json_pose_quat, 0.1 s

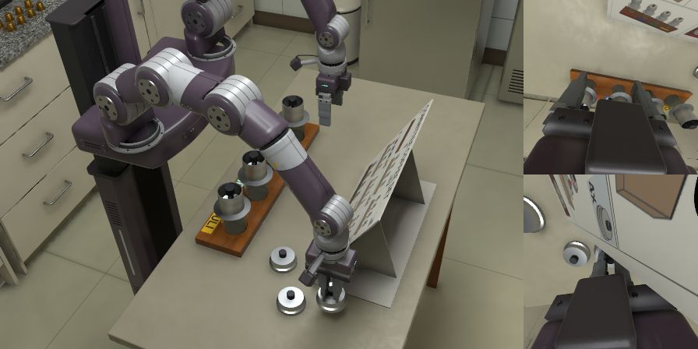R 558 -287 79, 0 0 -100, 100 -3 0, 17. L 403 162 193, -1 0 -100, 0 -100 0, 82. Base. Camera 807 -1041 1137, -34 66 -67, 91 40 -7
{"right": {"position": [0.558, -0.287, 0.079], "rotation": [0.003, 0.716, 0.698, 0.000], "gripper": 0.017}, "left": {"position": [0.403, 0.162, 0.193], "rotation": [0.000, -1.000, 0.002, 0.003], "gripper": 0.082}, "base": [0.000, 0.000, 0.000]}

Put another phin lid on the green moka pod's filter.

{"right": {"position": [0.558, -0.287, 0.135], "rotation": [0.000, 0.716, 0.698, -0.002], "gripper": 0.008}, "left": {"position": [0.402, 0.163, 0.193]}, "base": [0.000, 0.000, -0.001]}
